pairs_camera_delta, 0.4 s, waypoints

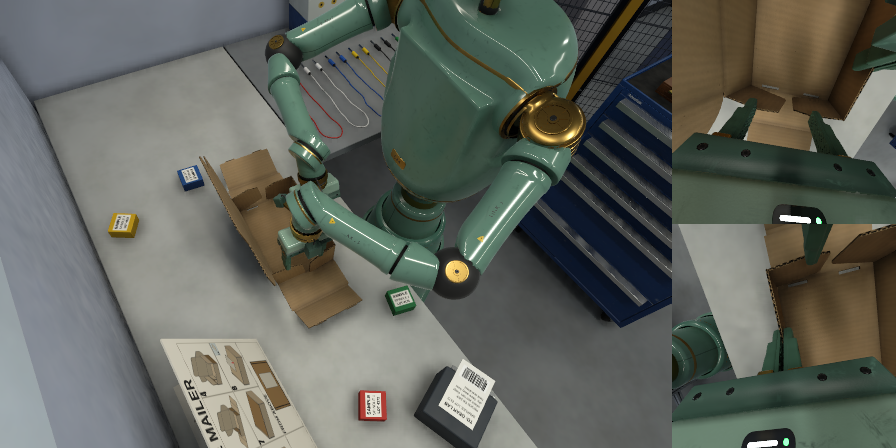R -42 -2 1049, 8 76 65, -86 38 -34, 2. L -75 77 962, -11 54 84, 87 -35 34, 73. Base. Camera 945, 10 -53 -84

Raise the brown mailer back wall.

R: position x=-3 y=+4 z=+4 rotation rx=+0.0 ry=+0.0 rz=+0.5 grip=-2 | L: position x=+8 y=+3 z=+14 rotation rx=+0.6 ry=+0.9 rz=-0.6 grip=-12 | base forward=+0 left=+0 turn_left=+0.0
